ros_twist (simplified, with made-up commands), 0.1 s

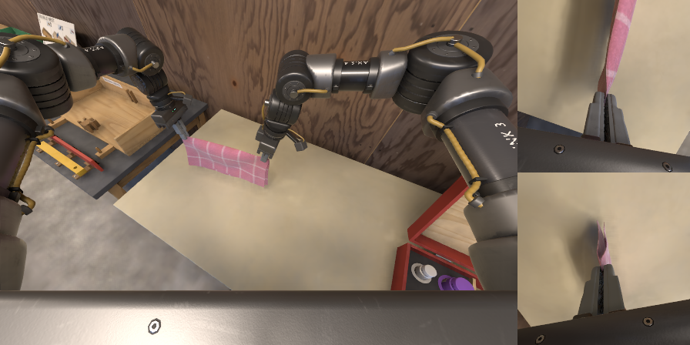R 538 -20 191, 7 19 -98, -94 35 0, 3. L 645 270 190, -7 -19 -98, -94 34 0, 3. Base. Head 0 54. Camera 123 0 677, 59 0 -81, 0 -100 0

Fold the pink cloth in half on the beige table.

right_twist: {linear: {x: 0.092, y: -0.150, z: 0.035}, angular: {x: 0.05, y: 0.01, z: 0.16}}
right_gripper: {position: 0.005}
left_twist: {linear: {x: 0.039, y: -0.125, z: 0.043}, angular: {x: -0.07, y: 0.01, z: 0.19}}
left_gripper: {position: 0.006}
cmd_vel: {linear: {x: 0.000, y: 0.000}, angular: {z: 0.00}}
head: {pan: 0.00, tilt: 0.00}
